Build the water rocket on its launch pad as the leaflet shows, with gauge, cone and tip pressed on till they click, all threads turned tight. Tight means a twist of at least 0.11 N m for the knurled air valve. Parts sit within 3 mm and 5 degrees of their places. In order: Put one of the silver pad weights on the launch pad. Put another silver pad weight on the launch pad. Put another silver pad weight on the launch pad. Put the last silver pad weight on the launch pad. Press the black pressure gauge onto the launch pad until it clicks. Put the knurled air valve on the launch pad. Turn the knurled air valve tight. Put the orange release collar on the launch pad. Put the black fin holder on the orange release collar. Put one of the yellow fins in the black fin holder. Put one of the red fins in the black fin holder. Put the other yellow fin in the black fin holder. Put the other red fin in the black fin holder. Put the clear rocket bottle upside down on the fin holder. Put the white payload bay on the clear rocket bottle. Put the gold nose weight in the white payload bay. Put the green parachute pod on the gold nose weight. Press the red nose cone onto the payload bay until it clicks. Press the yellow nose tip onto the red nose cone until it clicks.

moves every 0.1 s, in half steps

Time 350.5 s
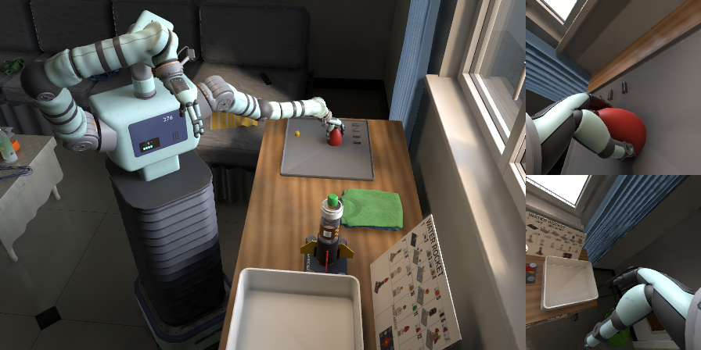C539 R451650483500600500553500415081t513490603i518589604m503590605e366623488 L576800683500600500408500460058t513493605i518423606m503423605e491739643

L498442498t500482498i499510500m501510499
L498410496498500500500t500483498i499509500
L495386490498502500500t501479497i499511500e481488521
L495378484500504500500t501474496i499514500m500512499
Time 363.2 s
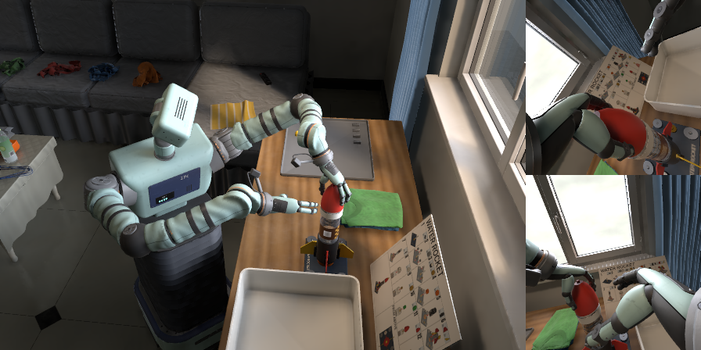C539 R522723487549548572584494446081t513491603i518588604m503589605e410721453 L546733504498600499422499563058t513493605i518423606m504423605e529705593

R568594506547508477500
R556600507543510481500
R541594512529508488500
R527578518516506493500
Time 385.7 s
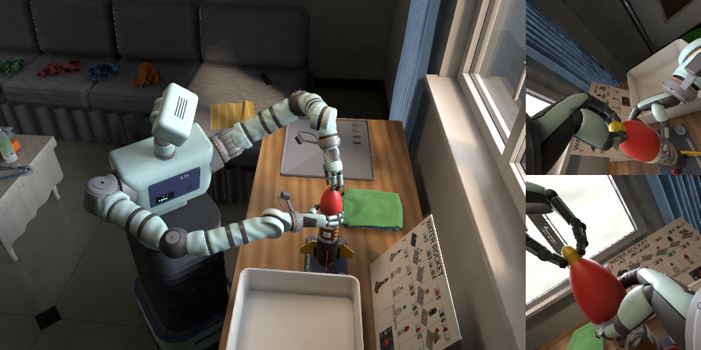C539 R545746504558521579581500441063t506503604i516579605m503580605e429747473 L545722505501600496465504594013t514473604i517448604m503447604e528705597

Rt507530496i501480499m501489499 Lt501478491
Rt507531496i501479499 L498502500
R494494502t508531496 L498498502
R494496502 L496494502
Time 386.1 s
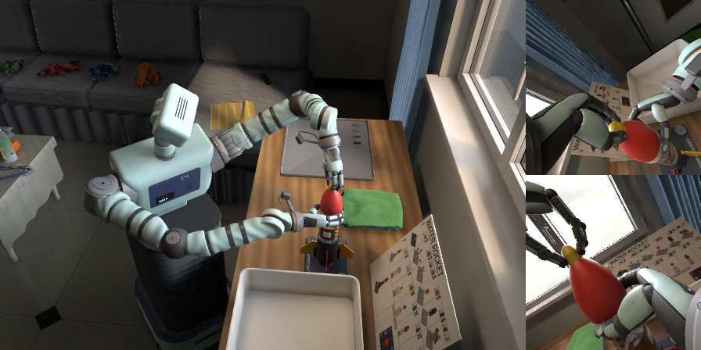C539 R546746504558521579581500441063t507503604i517578605m503580605e429747473 L545722505501600496465504594013t514473604i517448605m503447604e528705597

Rt507530497i501480500m500490500 L496492500
Rt506529497i500481500
R494498500t505528497m500491500
hold
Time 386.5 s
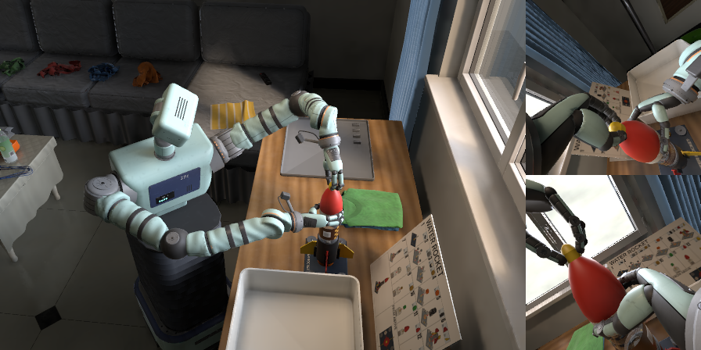C539 R545746504558520579581500441063t509503604i517578605m504579605e429747473 L545721505501600496465504594013t513473604i517448605m503447604e528705597

hold
Rt503522499i500486501m500493500 Lt501483494i500511496m501507498
R492496500t501507500i500495500m500498500 L496494500t500494498i500504499m500502499
R488496493t500499500i500501500m500501500 Lt500501500i500499500m500499500
R481496477t500499500i500501500m500501500 L496494502t500501500i499499500m500499500
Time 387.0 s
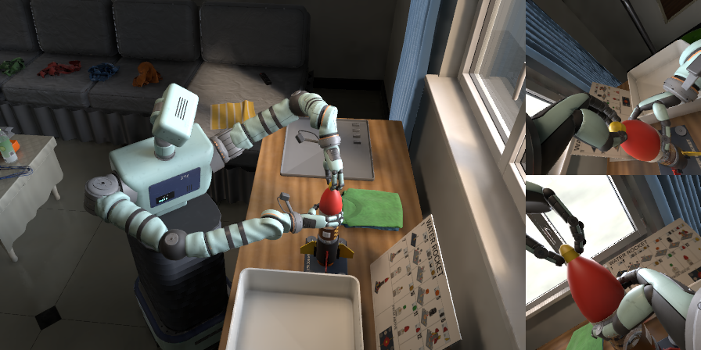C539 R545746502558521579581500441067t510500604i518579605m504580605e428747472 L545721505501600496465504594016t514474604i518446605m503445605e527704596

R461498448t499499500i500502500m500502500 L496494502t500502500i499498500m500498500
R441498425t499499500i500502500m500503500 L496492500t500502500m500498500
R435496420t501492500i500507500m500508500 L496478498t500506500i500494500m500494500
R442494429t502490499i500508499m500508500 L492466502t499510500i500490500m500490500
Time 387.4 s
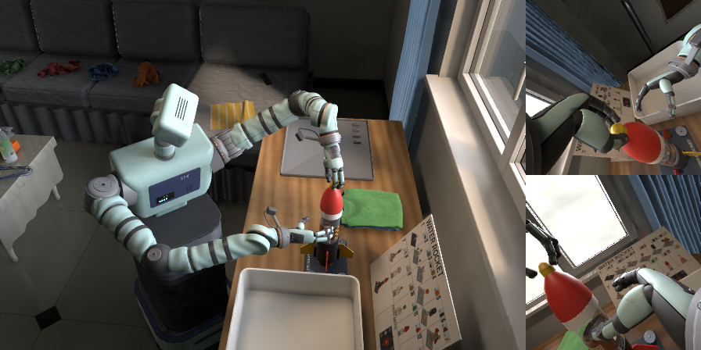C539 R533746486559521578580500440078t510496604i518586605m504586606e418750460 L545718504501600496465504594025t513478604i517442605m503441605e527704596

R453494447t503492499 L477458519i501492500m500493500
R466496464m500501500 L460454536
R481496483 L451460545
Rt501500500 L450470543
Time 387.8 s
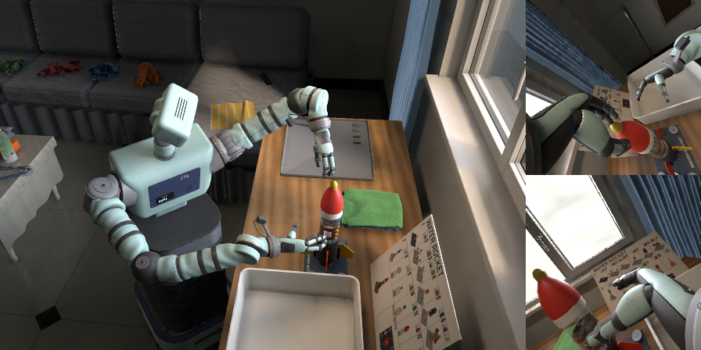C539 R528746480558521579580500441081t512490603i518585605m504589606e411751455 L538711511501600496465504594037t512485604i518436605m503436605e526704599

Ri500503499 L460478534
L469484524
L483490511
L492494502
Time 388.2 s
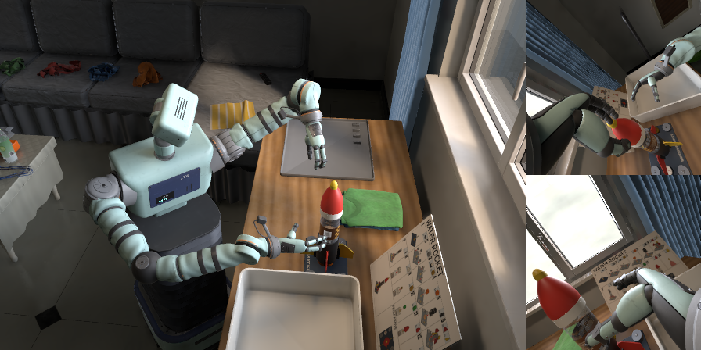C539 R528746479558521579581500441081t512490603i518586605m504588606e411751455 L532708517501600496465504594038t512486604i518436605m503436605e526705602

hold
hold
hold
hold
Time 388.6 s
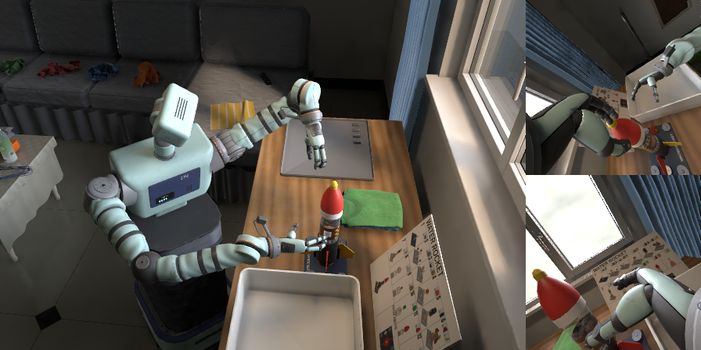C539 R528746480558521579581500441081t512490603i518587605m504588606e411751455 L532708517501600496465504594038t512486604i518436605m503436605e526704602

hold
hold
hold
hold
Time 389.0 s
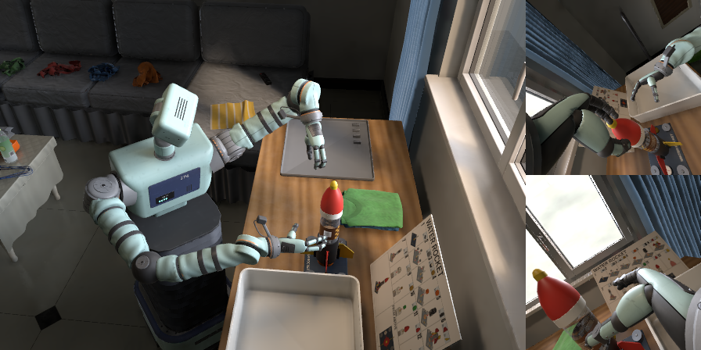C539 R528746480558521579581500441081t512490603i518587605m504588606e411751455 L532708516501600496465504594038t512486604i518436605m503436605e526704602

done
